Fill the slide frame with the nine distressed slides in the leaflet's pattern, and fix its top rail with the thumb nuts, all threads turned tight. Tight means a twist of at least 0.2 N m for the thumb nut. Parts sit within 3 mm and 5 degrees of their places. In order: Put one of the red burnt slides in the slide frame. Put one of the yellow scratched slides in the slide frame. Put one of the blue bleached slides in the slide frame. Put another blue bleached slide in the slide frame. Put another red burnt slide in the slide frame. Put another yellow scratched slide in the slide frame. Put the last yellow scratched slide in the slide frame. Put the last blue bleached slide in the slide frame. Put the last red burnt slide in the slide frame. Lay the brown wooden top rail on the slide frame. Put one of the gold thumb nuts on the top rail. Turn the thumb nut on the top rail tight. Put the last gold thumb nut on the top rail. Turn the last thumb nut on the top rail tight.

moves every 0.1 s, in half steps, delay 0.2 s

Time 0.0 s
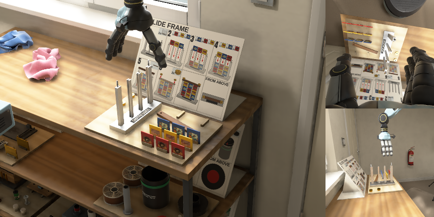C532 R471696644499600499412500547152t500408676i530590678m500590678r470590678e396563586

hold
Ri500503499r500503499
Ri500513494r500513494
Ri500520490r500520490
Ri500527483r500527483
Ri500521485r500521485
Ri500514489r500514489
Ri500507494r500507494
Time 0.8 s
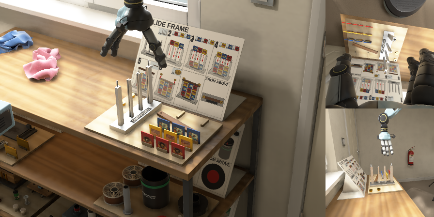C532 R471696644499600499412500547152t500407676i530618663m500590678r470618663e396563586

hold
hold
R502502496500502500500t500504500m500497500
R506508492500504500500t500507500m500493500
R509514487500508500500t500510500m500490500
R513516483500512502500t500510499m500490499
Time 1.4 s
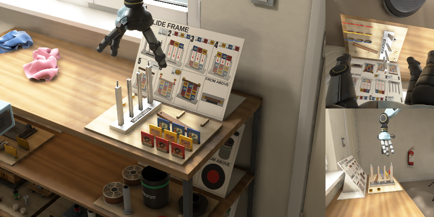C532 R472697643499600499412500548152t500410676i530624657m500588678r470624657e396563585

R515520479498514502500t500509499m500490499
R517524477498518502500t500508500m500490500
R520528473498524502500t500507500m500490500
R522530469498528504500t500506500m500489500
R524532467500530504500t500507500m500489500
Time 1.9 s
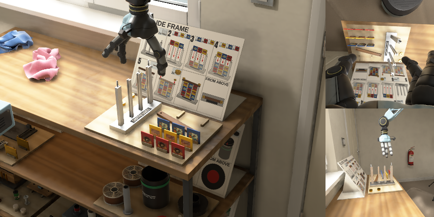C532 R476702638498600499420499560124t500424676i530624657m500571678r470624657e401565586

R526532468498534504500t500507500m500489500
R524530467498536504500t500508499m500489500
R524532469500538504500t500508499m500489500
R524532467500538504500t500509500m500489500
R524532465500540504500t500509500m500488500
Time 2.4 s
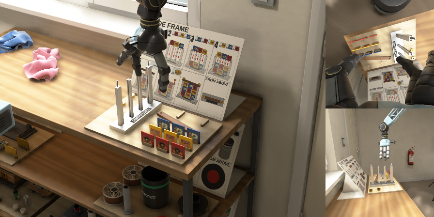C532 R482711629493600499443497582097t500434676i530624657m500554678r470624657e409570586

R524532467500540504500t500510500m500488500
R524530467500540504500t500510500m500488500
R524530467502540504500t500509500m500488500
R524532467502540504500t500509500m500488500
R524532467502540506500t500510500m500489500
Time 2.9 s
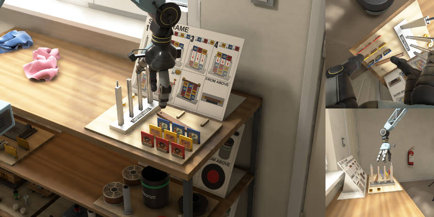C532 R489720620489599502478496597067t500447676i530624657m500537678r470624657e417575585

R524532467502540506500t500512500m500489500
R522532467502538504500t500512500m500494500
R524530465502538502500t500512500m500495500
R522532465504536502500t500512500m500496500
R522532467504534502500t500512500
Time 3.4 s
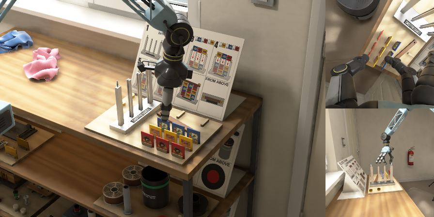C532 R495729612486599508516494598037t500462676i530624657m500522678r470624657e425581582

R522532467502532502500t500512500
R522530469502528502500t500502499m500495498
R520532473504524502500t500508497i500495504m500484494r500495504
R518530475502520500500t500502500i500501500m500500501r500501500
R511528481502516500500t500503501m500505502
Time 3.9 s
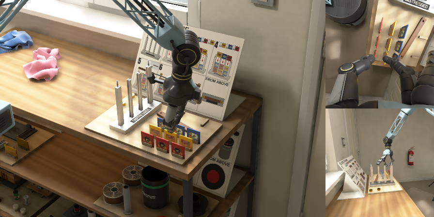C532 R501737603486598515545493589018t500475676i530624657m500516677r470624657e431587578

R507526490502512500500t500502501
R504522494500508500500t500505498i500498502m500493497r500498502
R502518498500504500500t500502500i500500501m500501500r500500501
R500510502
Rt500499501
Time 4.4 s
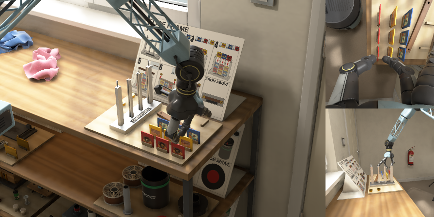C532 R504744599487598518556492583009t500480675i530624657m500513676r470624657e435592576

hold
Ri500501499r500501499
hold
R496510500
R490528497i500502498r500502498
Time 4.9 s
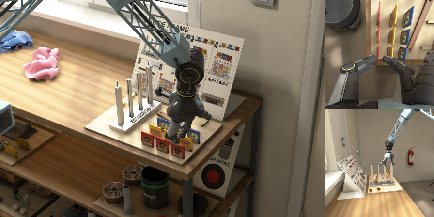C532 R504745600488598518556492582014t500480676i530623658m500517678r470623658e435592576

R490538497
R496540500500500498500
R498528500
R498512500
hold
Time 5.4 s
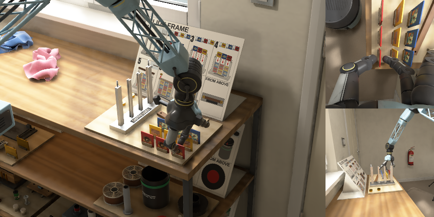C532 R502754600488598518556491583014t500480676i530623659m500518678r470623659e439596575

hold
Ri500502498r500502498
Rt500503500m500497500
Rt500504500m500496500
Rt500504500
Rt500504500m500496500
